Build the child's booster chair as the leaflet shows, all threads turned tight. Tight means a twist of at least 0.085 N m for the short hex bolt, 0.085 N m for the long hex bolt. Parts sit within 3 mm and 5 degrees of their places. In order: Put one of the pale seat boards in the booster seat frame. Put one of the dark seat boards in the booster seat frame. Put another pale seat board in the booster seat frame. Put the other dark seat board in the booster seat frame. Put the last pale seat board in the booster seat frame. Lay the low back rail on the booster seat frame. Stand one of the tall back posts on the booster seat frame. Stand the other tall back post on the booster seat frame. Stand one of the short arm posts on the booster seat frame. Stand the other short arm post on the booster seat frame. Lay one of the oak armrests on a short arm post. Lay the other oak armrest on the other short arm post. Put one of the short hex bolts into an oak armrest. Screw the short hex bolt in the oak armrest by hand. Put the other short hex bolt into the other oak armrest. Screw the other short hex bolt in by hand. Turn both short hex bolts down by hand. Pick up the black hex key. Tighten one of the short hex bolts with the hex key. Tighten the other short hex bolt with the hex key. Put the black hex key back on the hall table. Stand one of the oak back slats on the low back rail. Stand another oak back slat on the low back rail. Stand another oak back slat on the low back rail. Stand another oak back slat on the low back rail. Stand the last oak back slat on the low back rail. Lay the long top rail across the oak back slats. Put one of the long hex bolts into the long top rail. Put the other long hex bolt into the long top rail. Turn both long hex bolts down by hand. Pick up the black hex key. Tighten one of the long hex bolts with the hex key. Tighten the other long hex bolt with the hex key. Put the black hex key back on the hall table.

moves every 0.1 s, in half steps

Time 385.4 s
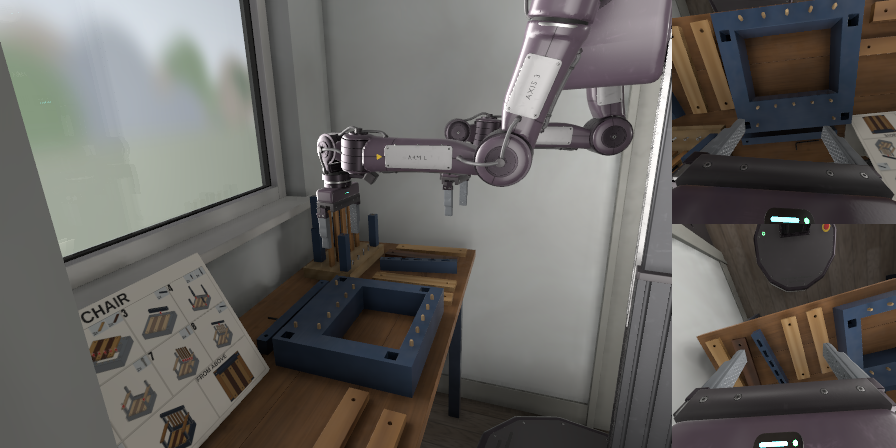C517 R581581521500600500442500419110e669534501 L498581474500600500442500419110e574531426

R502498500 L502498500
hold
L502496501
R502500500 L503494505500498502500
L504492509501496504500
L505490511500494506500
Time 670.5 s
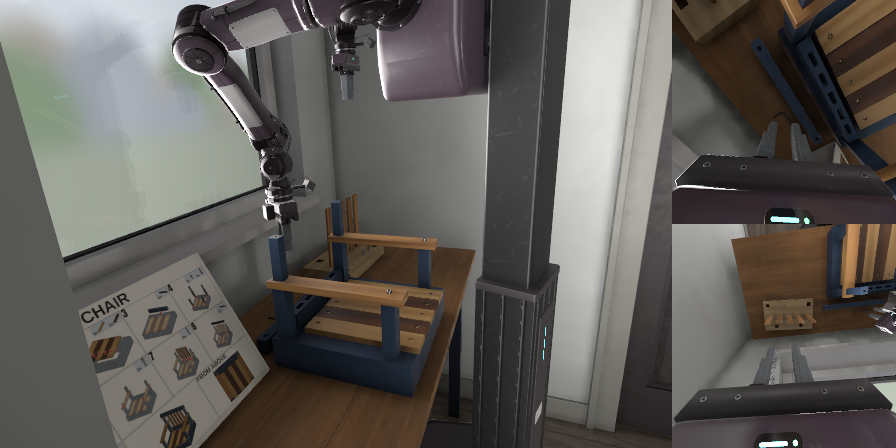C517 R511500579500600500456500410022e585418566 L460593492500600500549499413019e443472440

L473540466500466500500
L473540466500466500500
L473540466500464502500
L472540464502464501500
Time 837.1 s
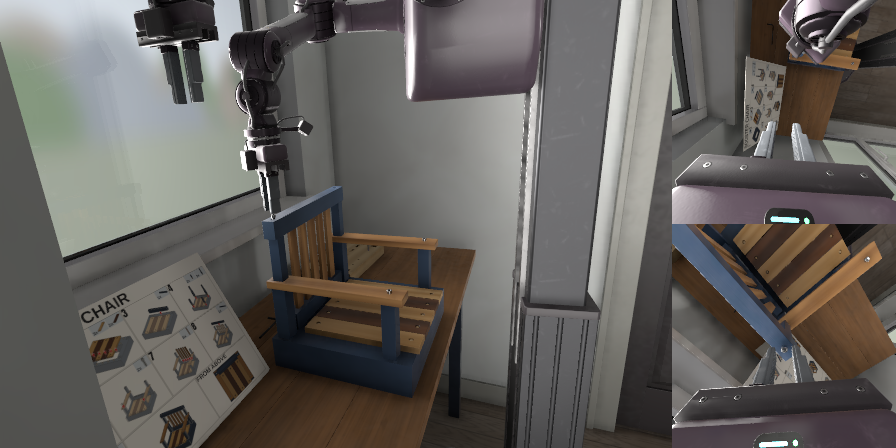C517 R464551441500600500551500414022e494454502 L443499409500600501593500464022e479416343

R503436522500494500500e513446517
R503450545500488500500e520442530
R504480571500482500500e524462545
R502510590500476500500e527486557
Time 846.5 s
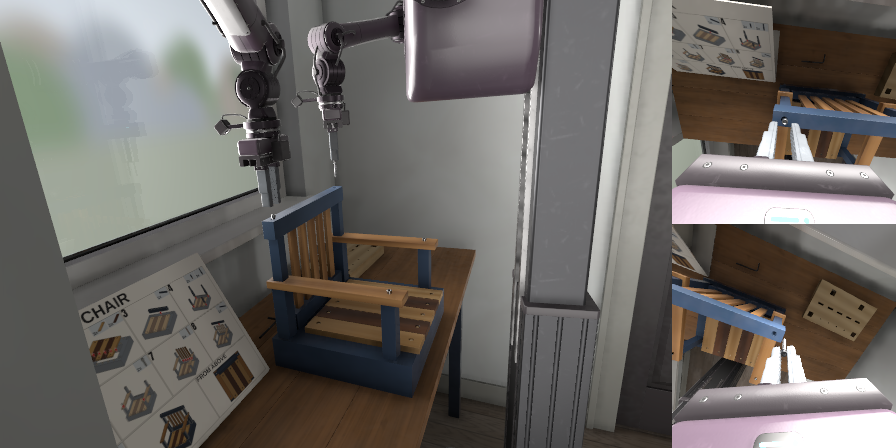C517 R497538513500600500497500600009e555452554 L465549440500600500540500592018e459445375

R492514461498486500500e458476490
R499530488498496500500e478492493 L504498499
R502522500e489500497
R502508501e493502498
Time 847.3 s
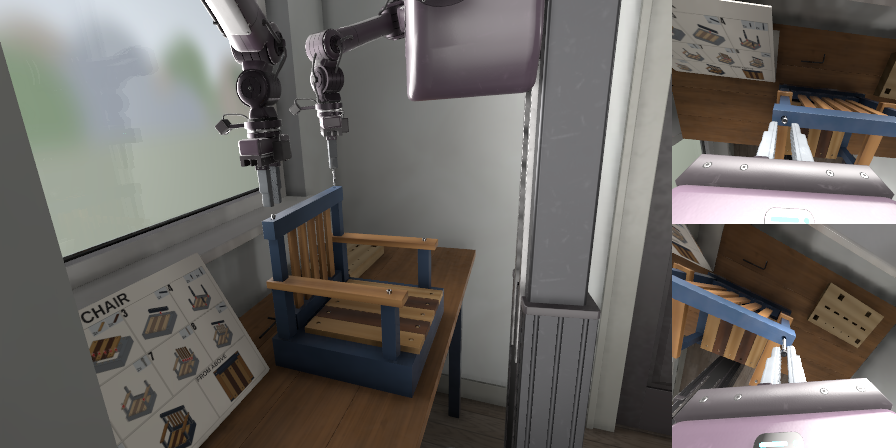C517 R496543509500600500491500600009e550449553 L465549440500600500540500592018e459445375

R501498498
L501496498
L501494498
hold
hold
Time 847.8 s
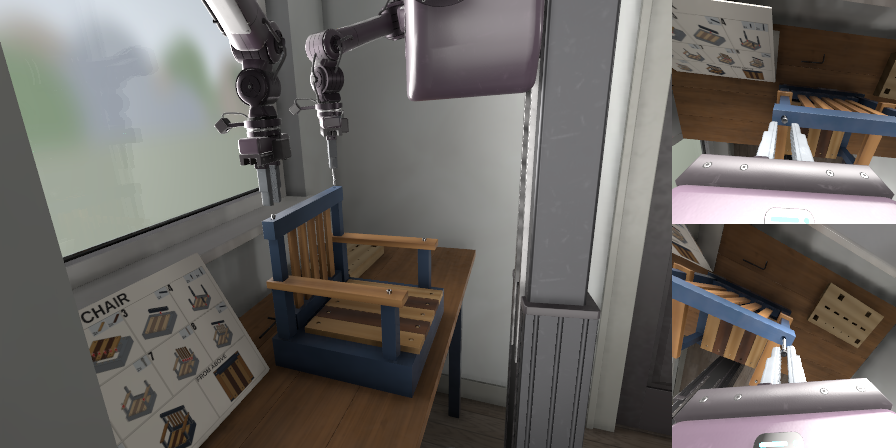C517 R496543509500600499491501600009e550449553 L465548440500600500540500592018e459445374

hold
hold
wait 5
R503504495502500500500
R502508493
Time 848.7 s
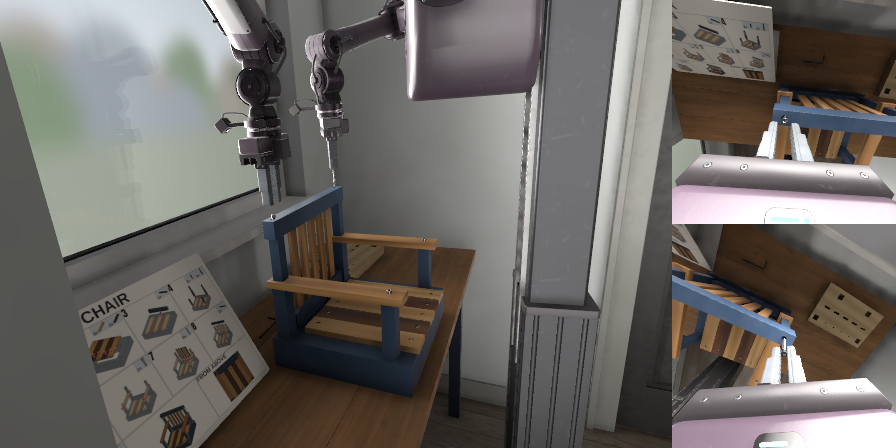C517 R496544508500600500491500600009e549449553 L465548440500600500540500592018e459445374

R503508495
R501508498
R501510498
R503510497
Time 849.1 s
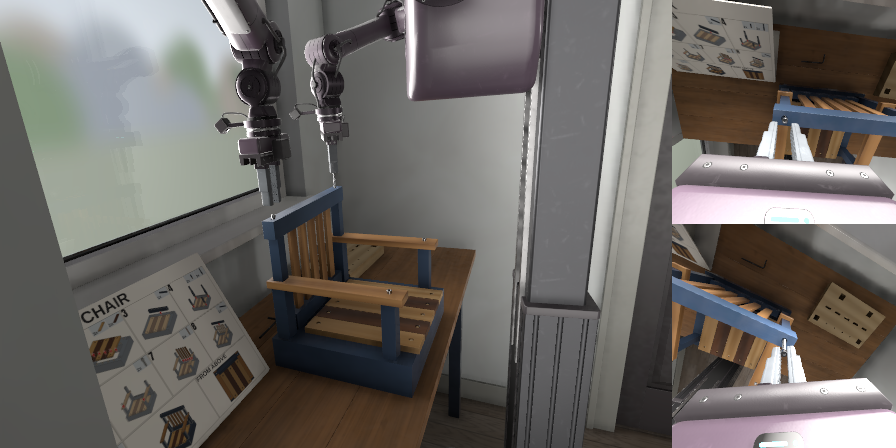C517 R496546508500600500491500600009e548450552 L465548440500600500540500592018e459445374

R503508497
R501508498
R501508498
R501508498
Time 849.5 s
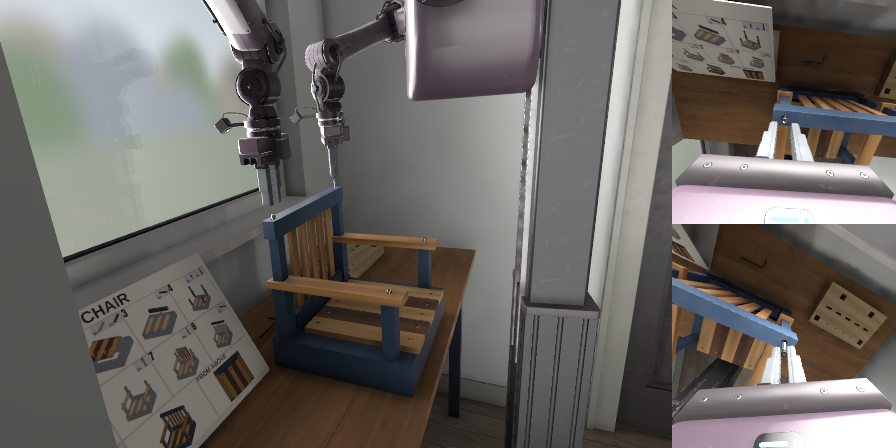C517 R496548508500600500491500600009e548451552 L465548440500600500540500592018e459445374

R501508498
R501510498
R501510498
R501508498
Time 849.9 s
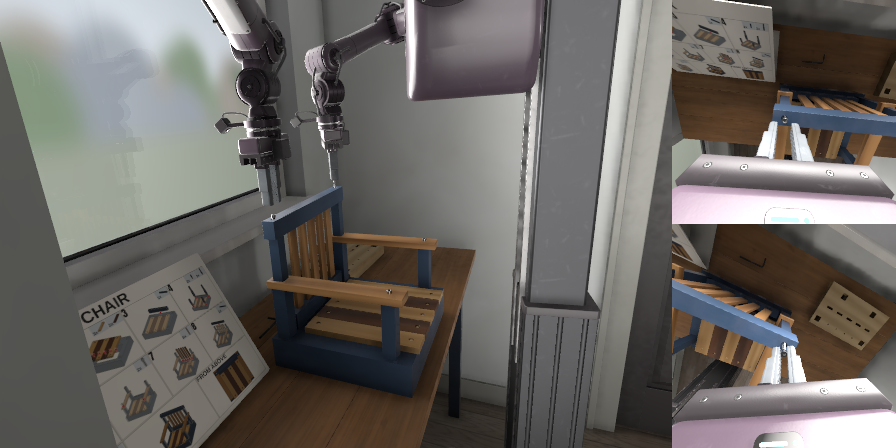C517 R496551508500600500491500600009e547452552 L465548440500600500540500592018e459445374

R501508498
R503508495
R503508497
R501508498
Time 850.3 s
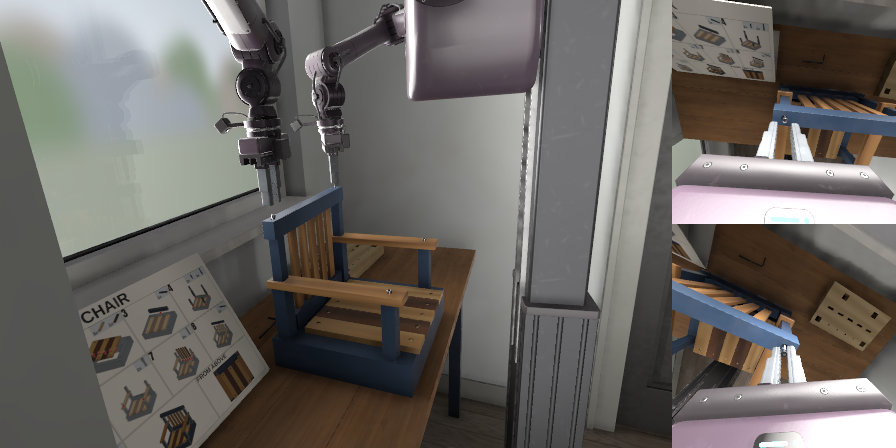C517 R496553508500600500491500600009e546453552 L465548440500600500540500592018e459445374

R501508498
R501508498
R501510498
R501508498
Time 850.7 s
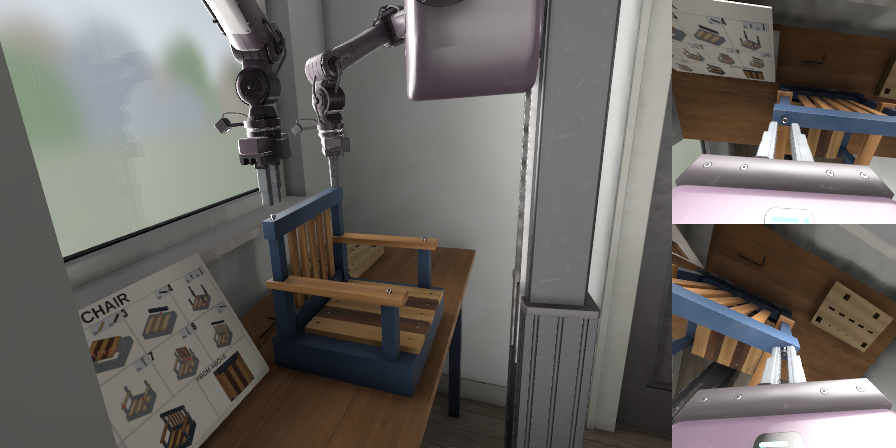C517 R496555508500600500491500600009e546453552 L465548440500600500540500592018e459445374

hold
hold
R501500498500520500500
R501500498500546500500
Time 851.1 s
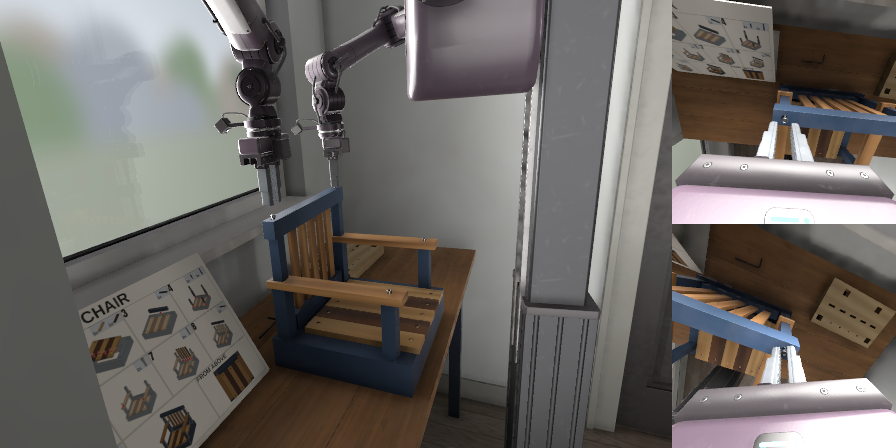C517 R496555508500600500497500600009e546454552 L465548440500600500540500592018e459445374

R503500497500570500500e496502499
R503500497502590500500
R503500497502598500500
R501500498500598500500
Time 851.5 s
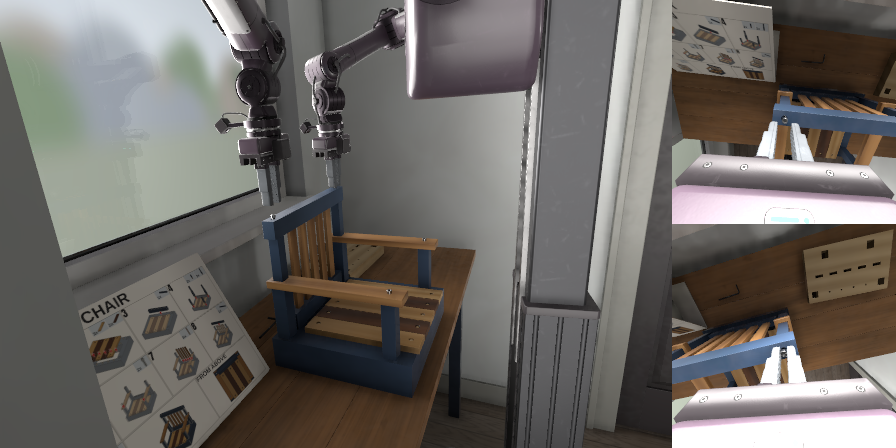C517 R496555508500600500564500577009e546455552 L465548440500600500540500592018e459445375

R501500498500600500500e498506499
R503500497500600500500 Le501502504
R503500497500598500500
R501500498500598500500
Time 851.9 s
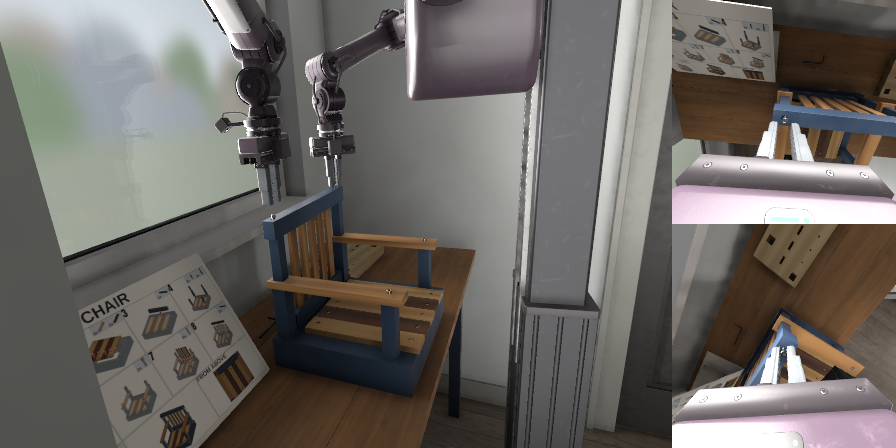C517 R496556508500600500598500521009e547456553 L465548440499600500540500592018e459445375

R501500498500598498500
R501500498500600500500
R503500497500600500500
R503500497500598498500
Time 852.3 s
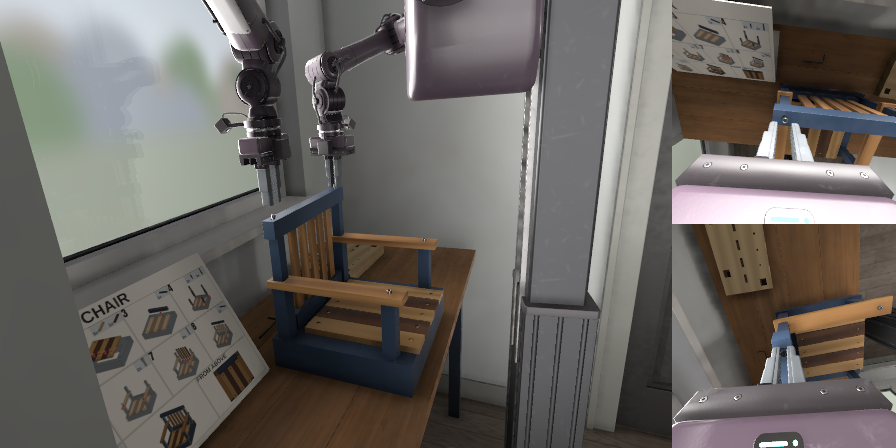C517 R496556508500600500585500448009e548459553 L465548440500600500540500592018e459445375

R503500497500598498500e493504498
R503500497500600500500
R501500498500598500500
R501500498500598500500
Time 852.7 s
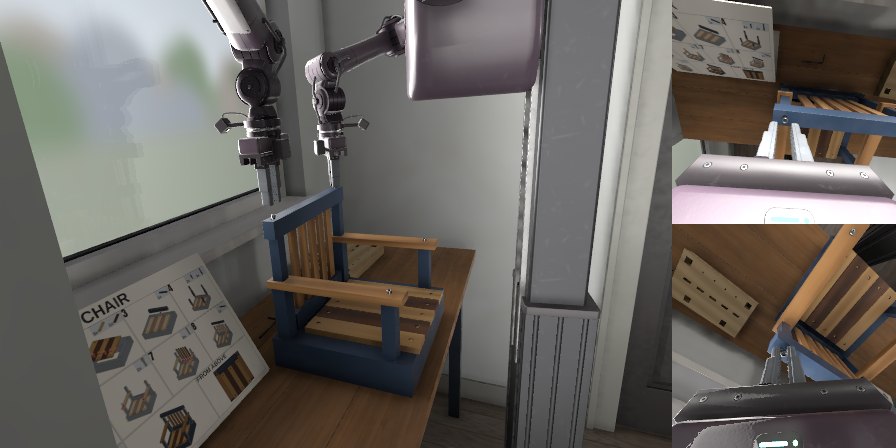C517 R496556508500600500517500401009e548460553 L465548440500600500540500592018e459445375

R501500498500600500500e493502498
R501500498500596500500
R503500497500576500500
R503500497500556500500
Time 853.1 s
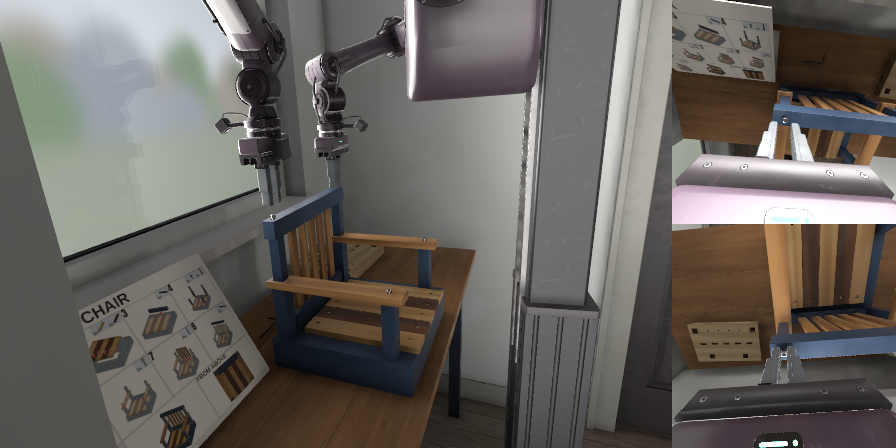C517 R496556508499600500454500411009e549461553 L465548440500600500540500592018e459445375

R501500498500530500500
hold
hold
R503500497500500500510
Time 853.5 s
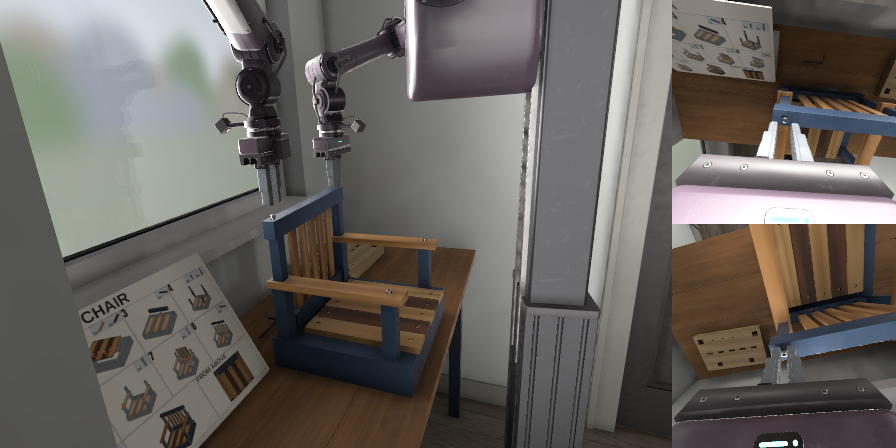C517 R496556508499600500447500415009e549461553 L465548440500600500540500592018e459445375

R503500497500500500509
hold
hold
R501498498500496500500 L501502498
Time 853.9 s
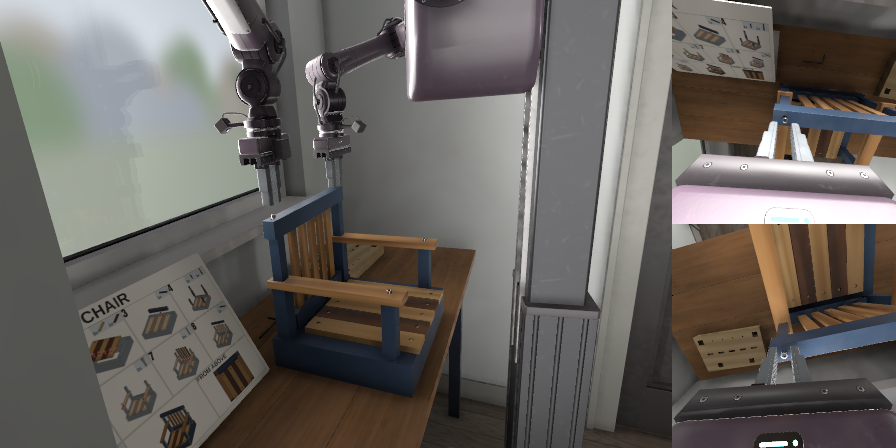C517 R496556508500600500447499415018e549461553 L465548440500600500540500592018e459445374

R501496498500488500500 L501516498
R500496498500476500500 L501530498500500498500
R500498498500464500500 L502532500
R501498498500450500500 L502526500500496500500
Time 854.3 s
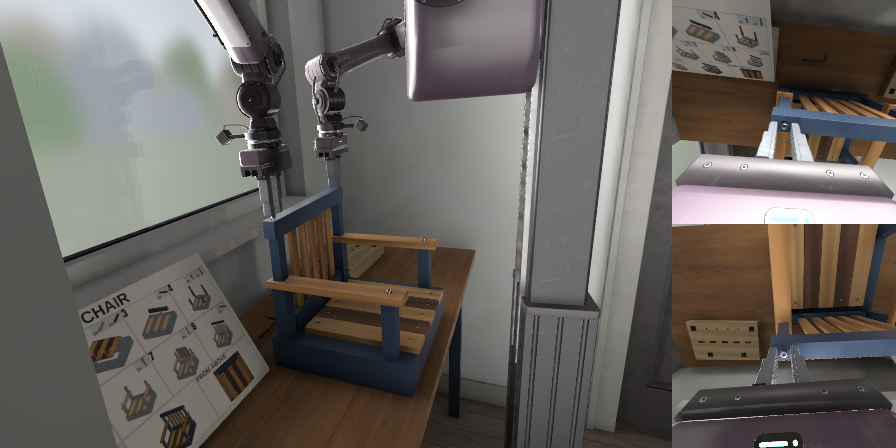C517 R496556508500600499467499406018e549461553 L465554440501600499539500592018e459448376

R503498497500426500500e491490498 L501514498500480500500
R503498497500406500500 L501504496500458500500
R501498498500398500500 L501498496500434502500
R501498496500396500500 L501498498500414502500e498518490
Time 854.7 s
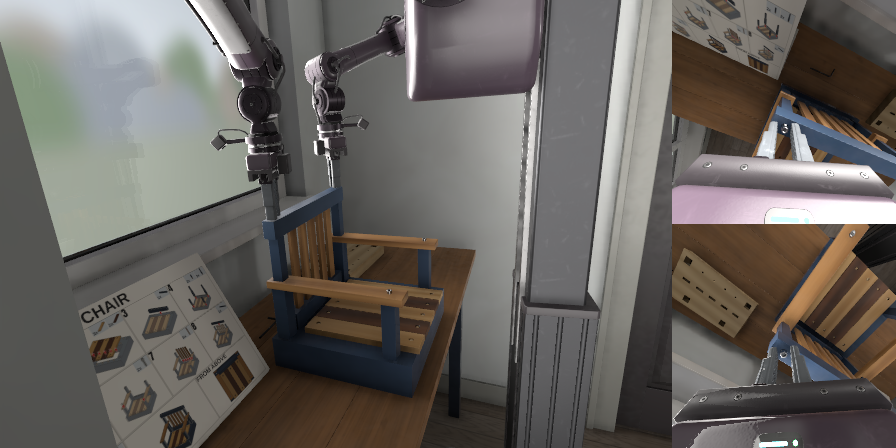C517 R496556508500600499527499404018e548460553 L465556440500600500510500600018e458452375

R501498498500394502500e489492497 L501500498502406500500
R501498498500394502500 L501500498500404500500
R501498498500396500500 L501498498500404500500
R502500500502396500500e491492498 L503500497500404500500
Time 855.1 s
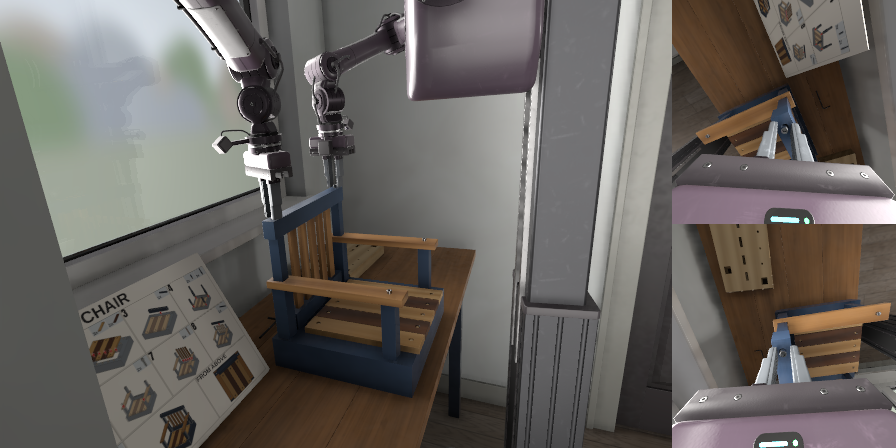C517 R496556508501600499592499462018e547458553 L465556440500600500434500575018e458457373

R501498498500396502500 L501498498500404500500
R503498495500394500500 L501498498500404500500e498510499
R503498497500394500500 L501498498500404500500e499494502
R501498498500396500500 L501500498500404500500
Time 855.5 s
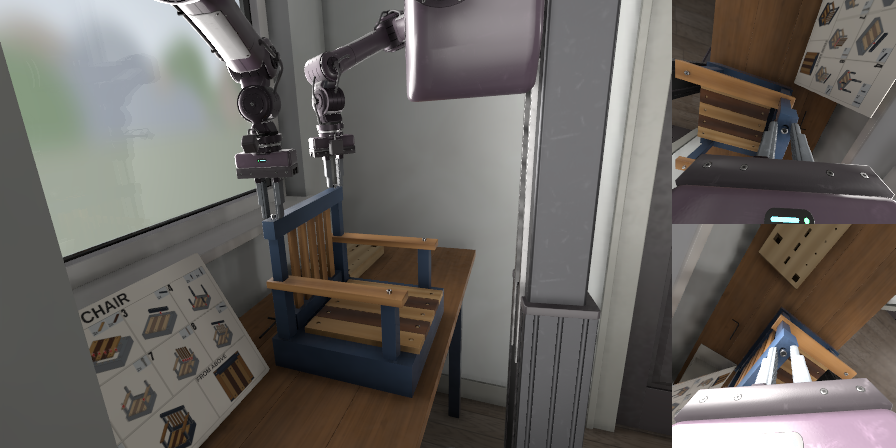C517 R496556508501600500592499540018e547457553 L465556440500600500401500511018e458459372

R501498498500396502500e491490496 L501500498500404500500e500500502
R501498498500396502500 L501500496500404500500e501492504
R501498498500394500500 L501498498500404500500
R501498498500394500500 L503498497500408500500
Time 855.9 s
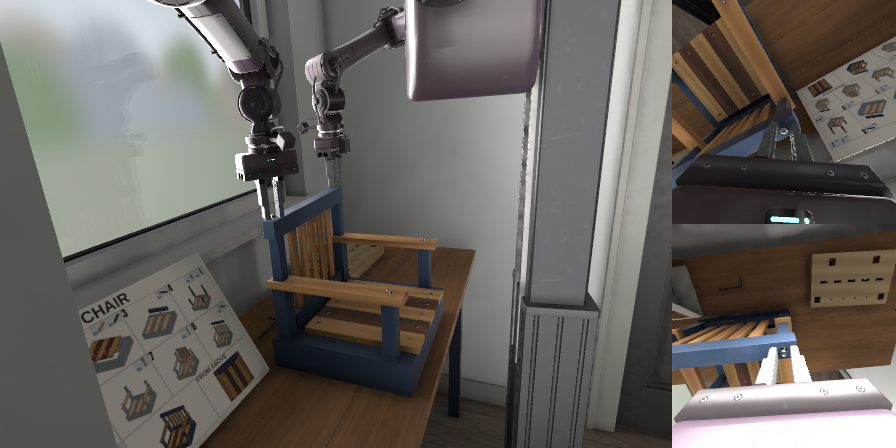C517 R496556509500600500534500594018e546455552 L465556441500600500419500442018e458460372

R501498498500396500500 L501498498500424500500
R501500498500396500500e491488496 L501500498500446500500e500508502
R501500498500396500500 L503500497500472500500
R501498498500396502500 L503498497
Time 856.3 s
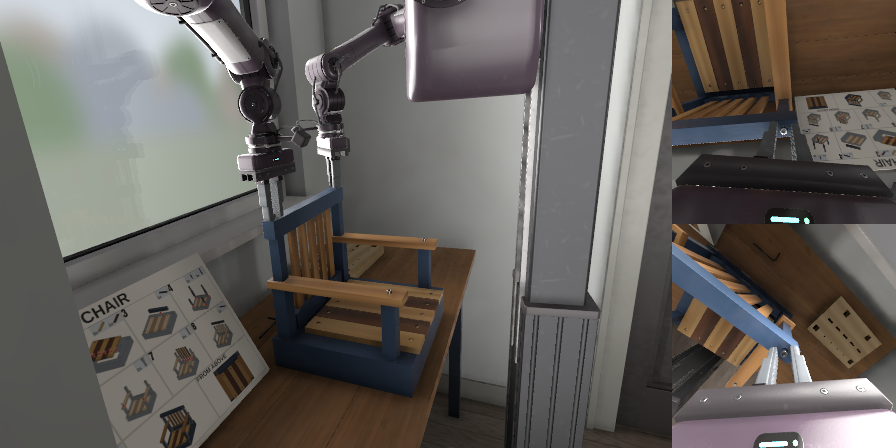C517 R496556509500600500457500590018e545453552 L465556440500600500443500418018e458462372

R503498495500396502500e498506499
R503498497500396500500 L501498498500500500500
R501498498500394500500
R500498498500396500500
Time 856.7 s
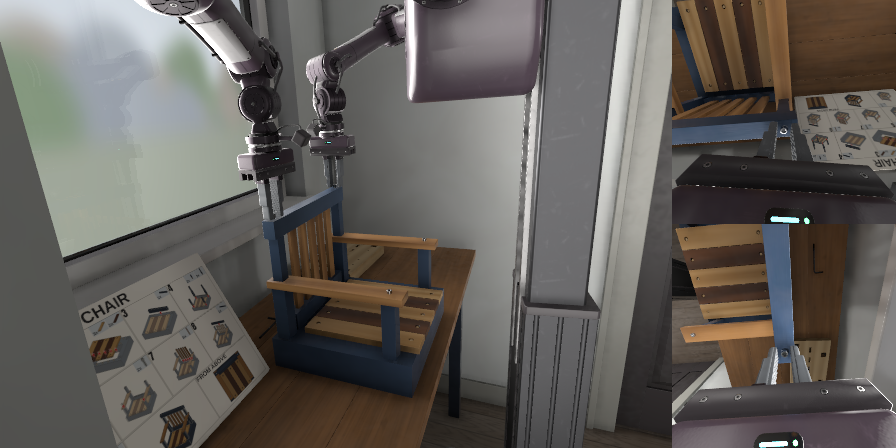C517 R496556508500600500409500541018e546453552 L465556440500600500443500418018e458463371

R501498498500396500500e496504499
R501498498500400500500
R501498498500418500500
R503498497500440500500
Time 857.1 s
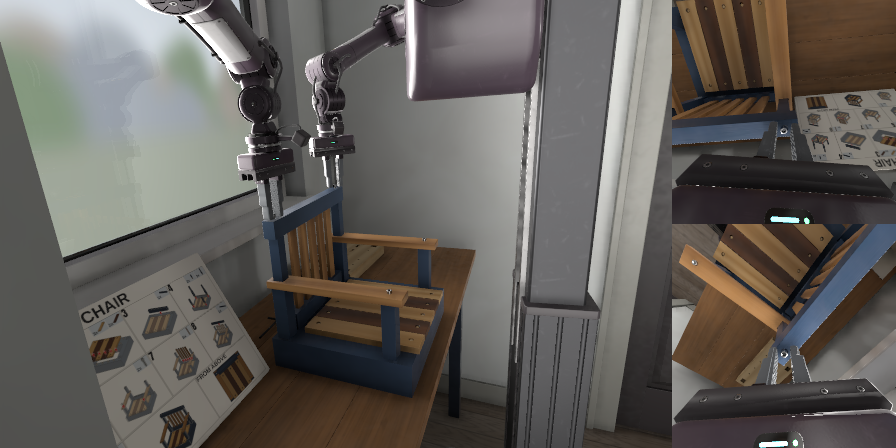C517 R496556508500600499406500465018e546453552 L465556440500600500443500418018e458462372

R503498497500468500500
hold
hold
R501498498500500502482 L501498498500500500482
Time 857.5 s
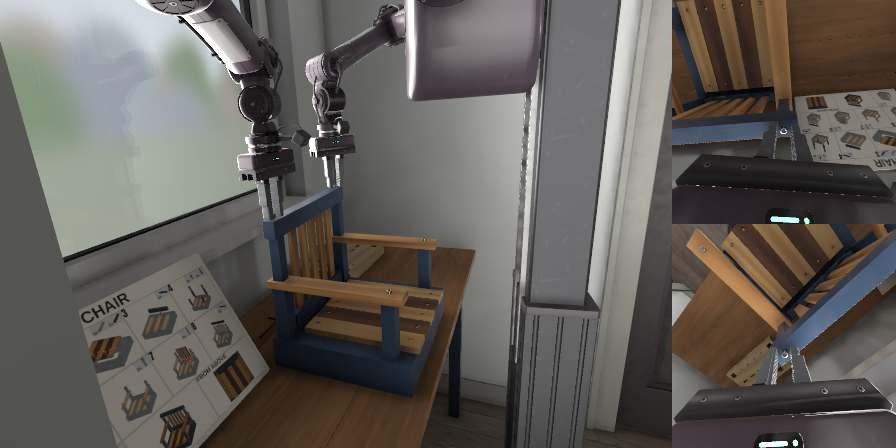C517 R496556508500600499410500456018e546453552 L465556440500600500443500418018e458462372

hold
hold
hold
hold
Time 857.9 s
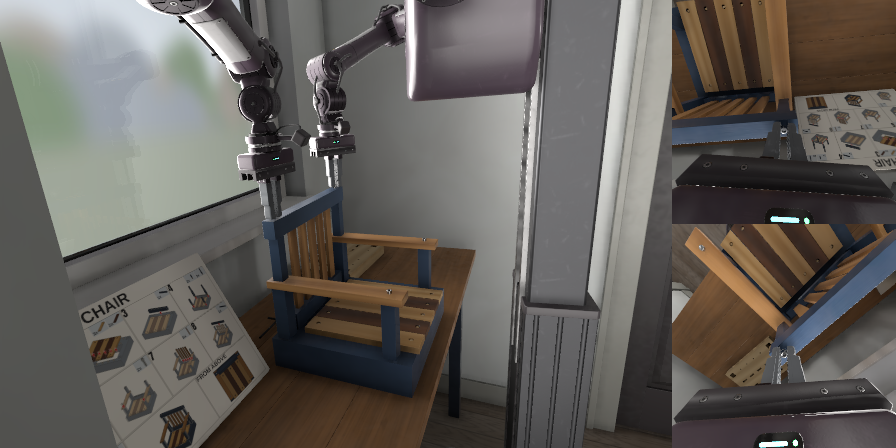C517 R496556508499600499410499456008e546453552 L465556440500600500443500418008e458462372

hold
R501498498502504500500 L501500498500504500500
R501498498502522500500 L501500498500522500500
R501498498500544500500 L501500498502544500500
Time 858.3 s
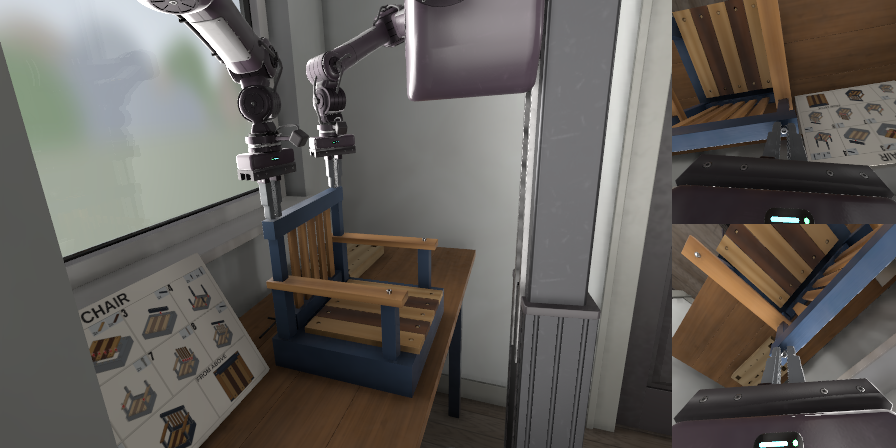C517 R496556508499600500405499467008e546453552 L465556440500600500434500425008e458462372

R501498498500570500500 L503500497502570500500
R501498498500592500500 L503500497500590502500
R501498498500600500500 L501500498500600500500e499474511
R501498498500602500500 L501500498500602500500
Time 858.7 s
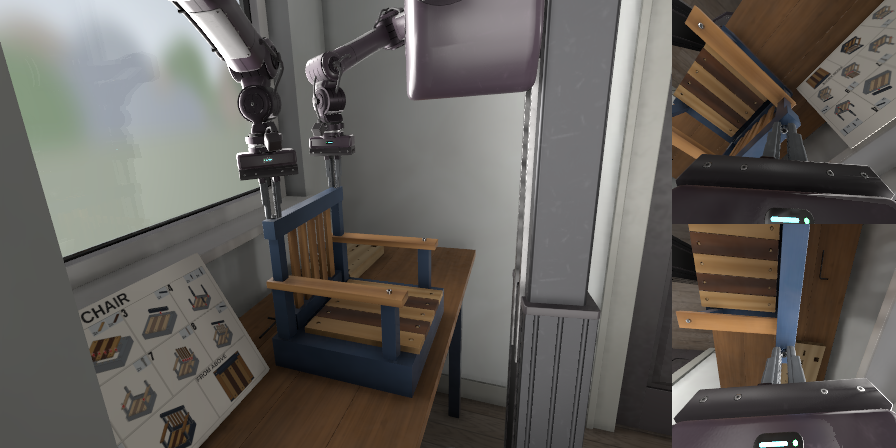C517 R496556508500600500406499535008e546455553 L465556440500600500401500484008e458458373

R501498498500600500500 L501500498500602500500
R503498497500600500500 L503500497500602500500e502474508
R503498497500602500500e496504499 L503500497502600500500
R503498497500602500500 L503500495500602500500
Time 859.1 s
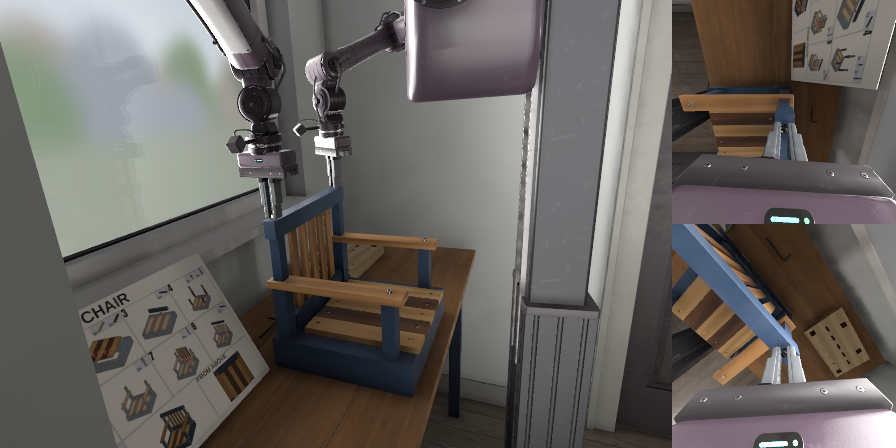C517 R496555508500600500458499591008e547457553 L465556440500600500419500558008e458452375

R500500498500602500500 L501500498500602500500
R501498498500602500500 L501500498500602500500
R503498497500600500500e498504499 L501500498500600500500
R501498498500602500500 L503500497500602500500
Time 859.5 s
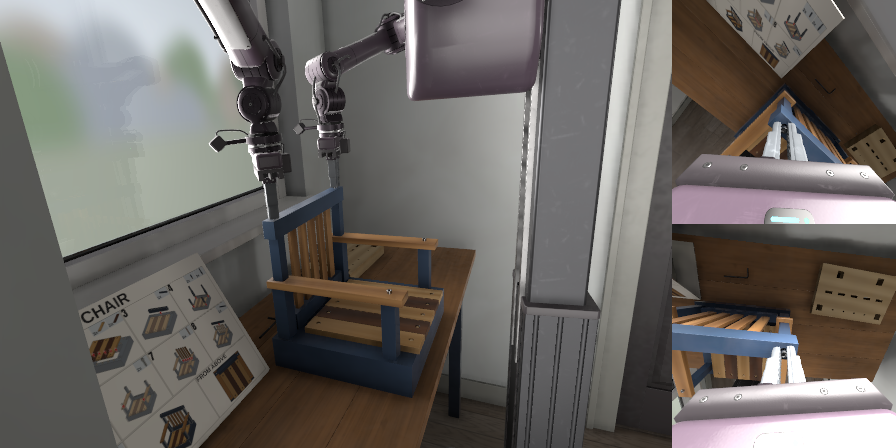C517 R496556508500600500524500597008e547458553 L465556441500600500474500596008e459447378

R501498498500602500500 L503500495500602500500
R501498498500600500500 L501500496502600500500e509470518
R501498498500600500500 L501500498502602500500
R501498496500602500500e493504498 L503498497500602500500
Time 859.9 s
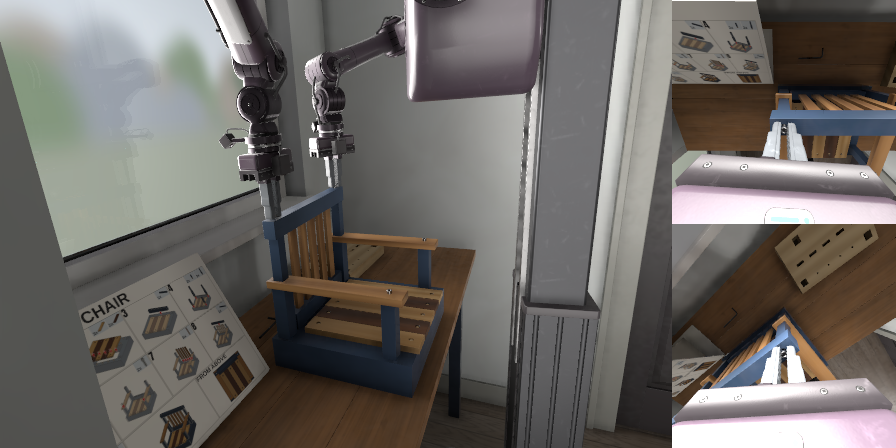C517 R496556509500600500590500543008e548460553 L465556440500600500558500582008e461440381

R501498496500602500500 L503498497500600500500
R501498498500602500500 L501498498500602500500e502494510
R503498497500602500500 L501498498500602500500
R501498498500602500500 L501498496500602500500e500502502
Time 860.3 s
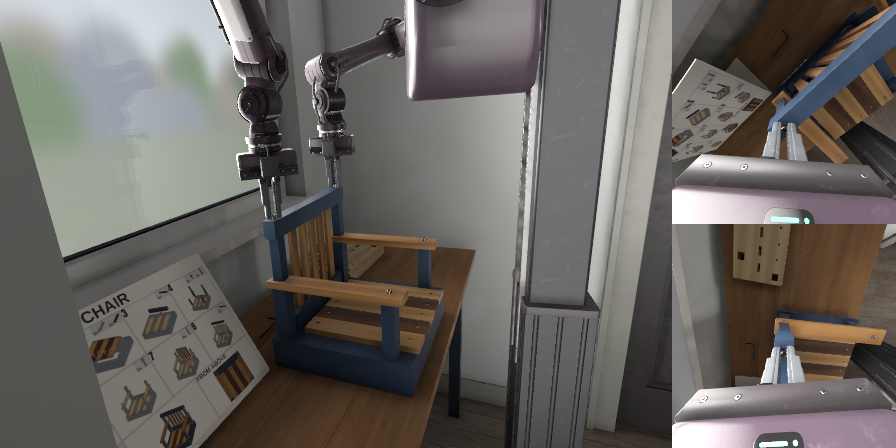C517 R496556508500600500595500467008e549461553 L465556440500600499598500518008e462437384

R501498498500600498500e493504498 L501498496500602500500
R501498498500600498500 L501498496500600500500e500500502
R501498496500602500500 L501498498500602500500e497508497
R501498496500598500500 L501498498500598500500e498506499
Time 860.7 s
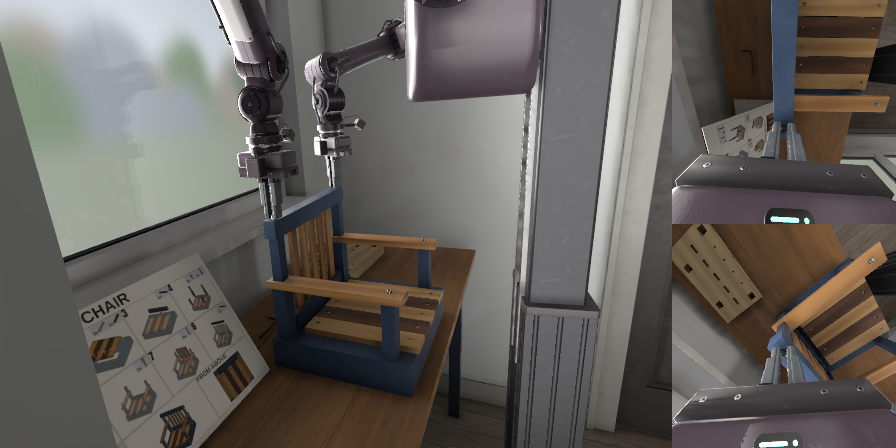C517 R496556508500600500545499411008e549462553 L465556440499600500583500444008e462437384

R501498498500580500500 L501498498500580500500
R501498498500558500500 L501498498500558500500e501498506
R501498498500530500500 L501498498500530500500
R501498498500510500500
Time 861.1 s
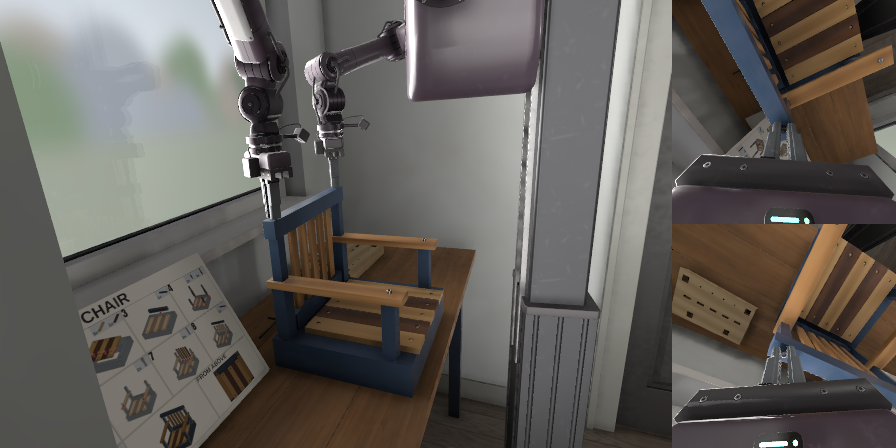C517 R496556508500600499511499401008e549463553 L465556440499600500558500418008e463436384

hold
hold
R501498498500500500510 L501498498500500500510
hold
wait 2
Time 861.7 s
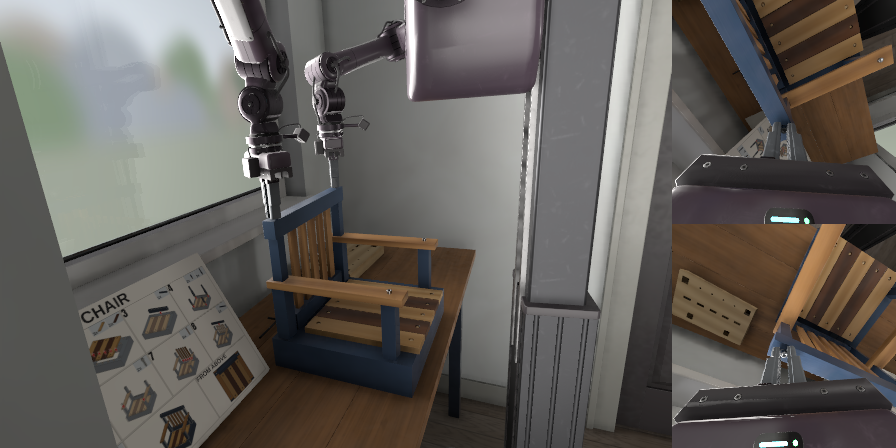C517 R496556508500600499510499401016e549463553 L465556440499600499558500418015e463436385

hold
hold
R503498497500498500500
R503498497500488500500 L503500495500490500500
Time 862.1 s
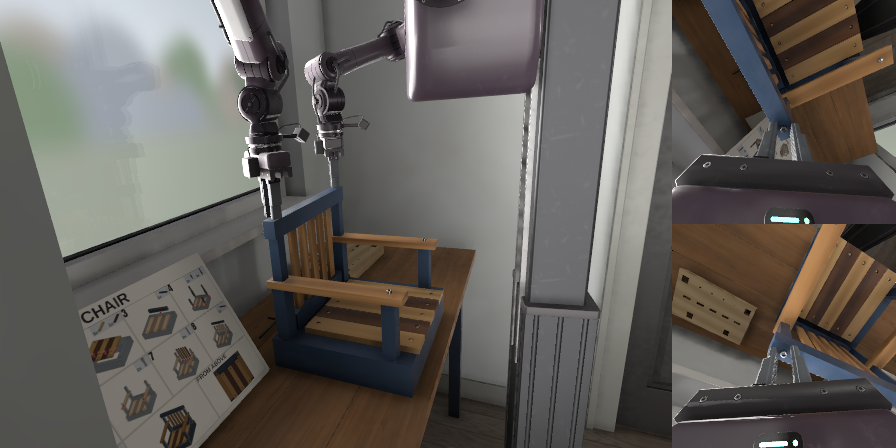C517 R496556508500600499511499401018e549463553 L465556440499600499558500418018e463436384

R501500498500476500500 L503500497500476500500
R501500498500462500500 L501500498502462500500
R501498498500448500500 L501500498502448500500
R501498496502426501500e489488499 L501500498500424500500
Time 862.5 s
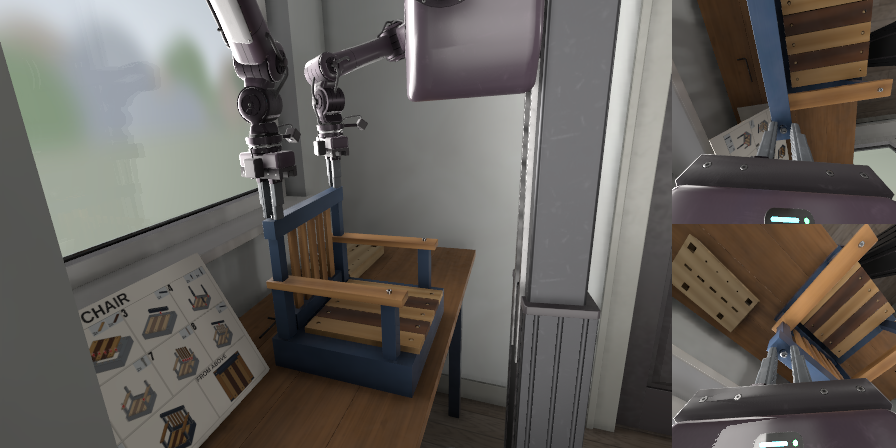C517 R496556509500600499538499408018e549463553 L465556440500600500578500438018e461439382

R501498498500404502500 L501498496500404500500
R501498498500394500500 L503498495500396500500
R503498497500394500500 L503500497500394500500
R501498498500394500500 L502500500500392500500
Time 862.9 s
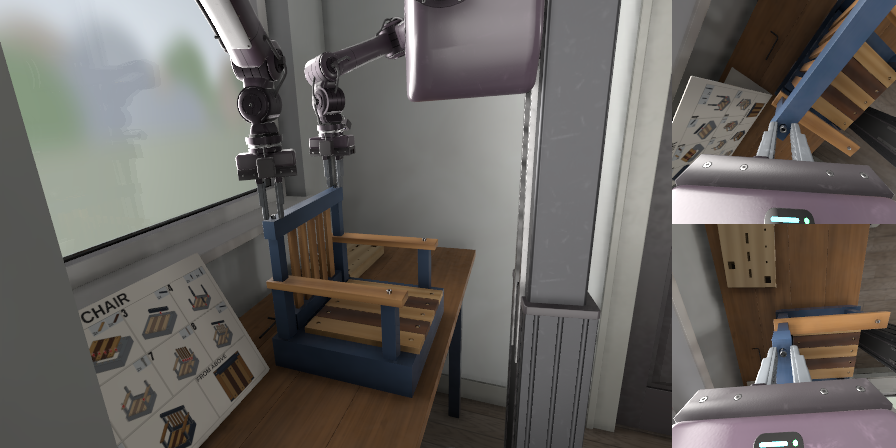C517 R496556508500600499595499470018e549461553 L465556440500600500598500520018e459446378

R501498498500392500500e491492496 L501498498500392500500e495526489
R501498498500392500500 L501498498500392500500
R501498498500392502500 L501500498500392500500
R501498498500394502500e491492498 L501500498500392500500
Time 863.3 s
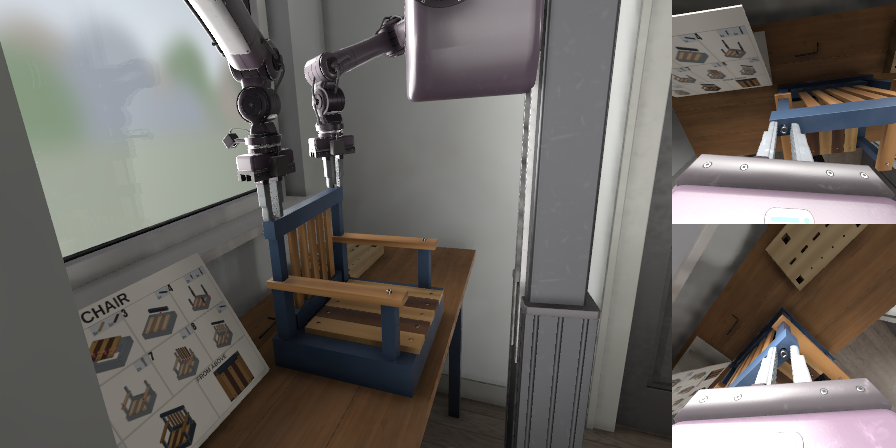C517 R496556509500600500587500549018e548460553 L465556440501600500551500586018e458452375

R503498497500394500500 L503498497500392500500
R501498498500392500500 L501498498500392500500
R501500498500392500500 L501500498500394500500e499520494
R501500498500392502500 L501500498498392500500
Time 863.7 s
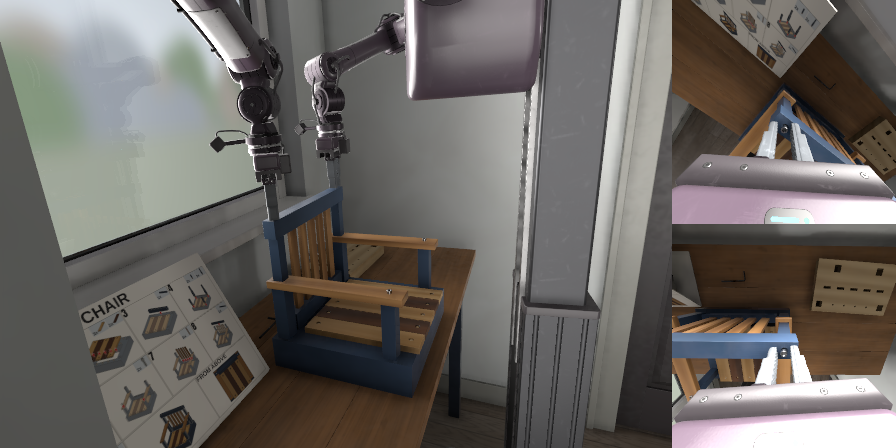C517 R496556508501600500533500594018e547458553 L465556440501600500482500598018e458458373

R501498498500394502500 L501498498500392500500e499518496
R503498497500394500500e493490498 L503500497500394500500e500504500
R501498498500392500500 L503498497500394500500
R501496498500392500500 L501498498500392500500e499496502
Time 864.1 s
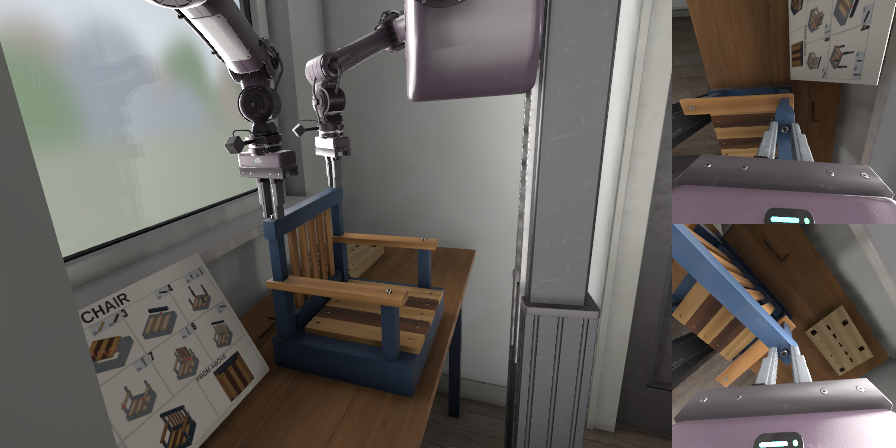C517 R496556509500600500444500583018e547457553 L465556440500600501411500545018e458460372

R501498498500394500500 L501500496500392500500
R501498498500394500500 L501498498500392500500e499498502
R501498498500394500500 L501500498500392500500e497494505
R501498496500392502500 L501498498500392500500
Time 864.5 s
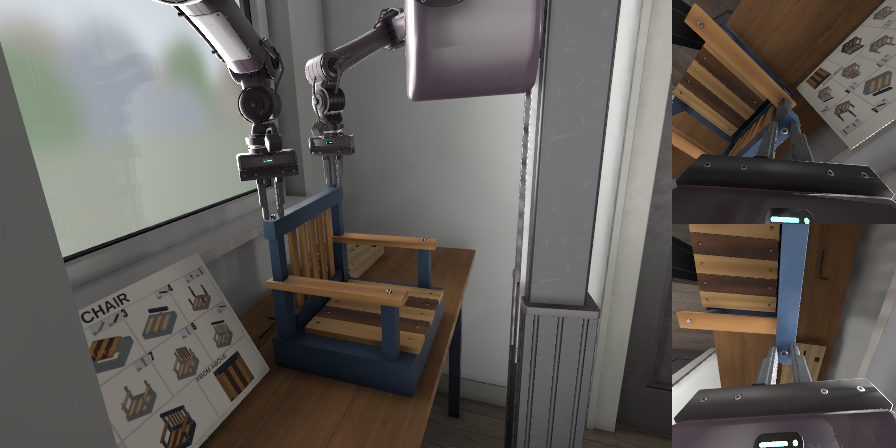C517 R496556509500600500404500527018e546455553 L465556440500600500403500474018e458459372

R503500495500396502500e491490496 L501498498500396500500e500500500
R503498497500416500500 L501500496500416500500e497492505
R501498498500440500500 L501498498500440500500
R501498498500468500500 L501498498500468500500
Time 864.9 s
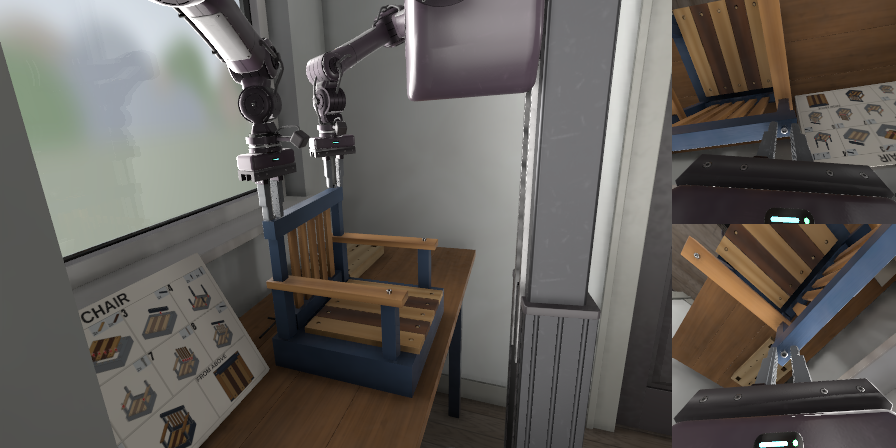C517 R496556508499600499408499461018e546453552 L465556441500600500440500420018e458460372

L501500498500490500500
hold
hold
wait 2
R501500498
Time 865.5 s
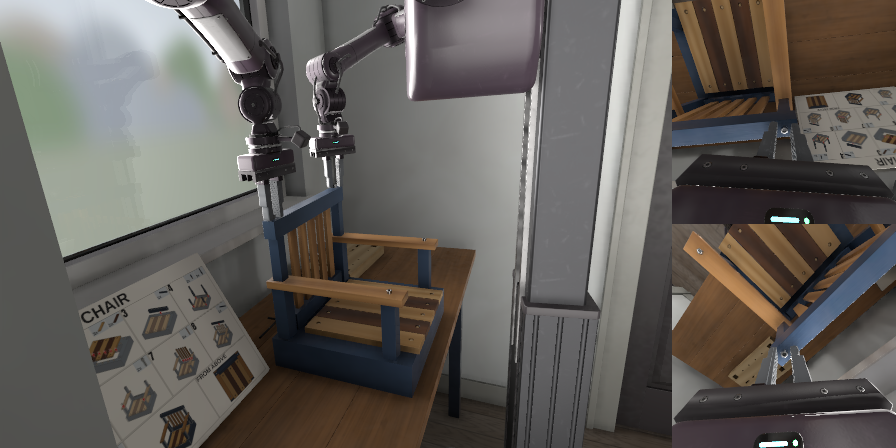C517 R496556508500600499409499460018e546453552 L465556440500600500442500419018e458460372

hold
R503500497
hold
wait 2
R501498498500500500482 L503498497500500500482
